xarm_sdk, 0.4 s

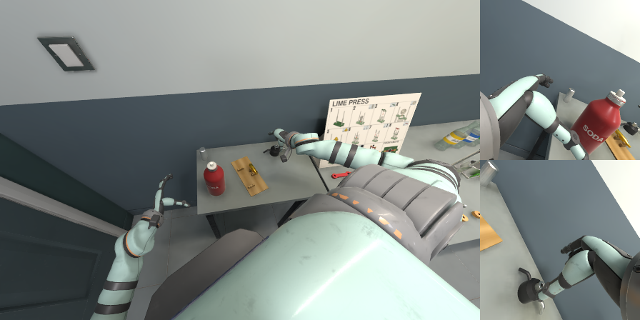R 375 -480 133, 30 -20 -93, 94 -7 32, 58, tips 13 -9 104, 13 86 105, 5 37 62. L 398 -40 135, 4 -95 -32, -100 -3 -2, 81, tips 13 31 89, 18 -110 90, 3 -110 91. Base. Head -36 52. Camera 76 -46 668, 46 -36 -81, -59 -81 3
right.set_servo_cartesian([375.4, -480.0, 133.3, 161.0, 9.7, 82.7])
right.set_gripper_position(608)
right.move_thumb(12.7, -9.1, 103.7)
right.move_index(12.5, 85.7, 104.9)
right.move_middle(5.5, 36.5, 62.1)
left.set_servo_cartesian([397.8, -40.0, 134.7, -175.5, -71.5, -92.5])
left.set_gripper_position(850)
left.move_thumb(12.6, 31.3, 89.4)
left.move_index(17.9, -109.7, 89.8)
left.move_middle(3.4, -110.1, 91.2)
base.move(0.0, 0.0, 0.0)
head.move(-36.1, 51.6)

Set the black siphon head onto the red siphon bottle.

right.set_servo_cartesian([390.2, -514.4, 108.9, 172.6, 3.0, 71.7])
right.set_gripper_position(606)
right.move_thumb(12.7, -8.8, 103.7)
right.move_index(12.5, 87.4, 104.8)
right.move_middle(5.5, 36.6, 62.2)
left.set_servo_cartesian([395.5, -78.8, 124.2, -178.7, -73.0, -91.0])
left.move_thumb(12.8, 31.5, 89.3)
left.move_index(17.8, -109.7, 89.7)
left.move_middle(3.4, -110.0, 91.1)
base.move(0.1, 0.1, 0.0)
head.move(-36.0, 51.6)
